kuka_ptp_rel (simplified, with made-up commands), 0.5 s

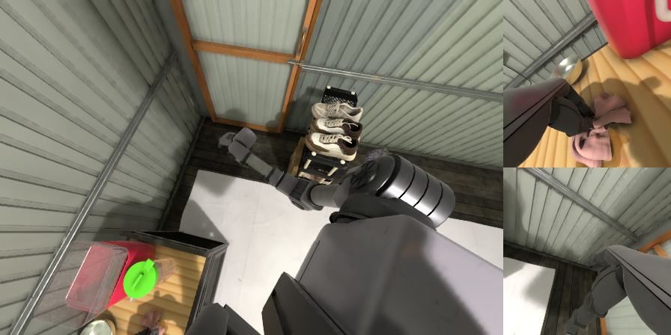R joints 6 6 90 6 -59 0, 523 -310 118, 0 0 -100, 100 0 0, 96, tips 15 -12 123, 26 105 124, 5 106 125, -16 106 122, -40 102 103. L joints -21 27 81 -5 -33 54, 323 519 17, 0 1 -100, -83 -56 -1, 0, tips 13 -40 125, 21 -51 126, 5 -51 126, -11 -47 122, -28 -48 109. Torso joints 503. Base. Head -55 69. Camera 192 -45 912, 21 -30 -93, -82 -57 0

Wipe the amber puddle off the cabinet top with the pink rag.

L: PTP_REL {A1 1.49, A2 -4.53, A3 2.03, A4 -4.00, A5 -3.37, A6 -0.70}
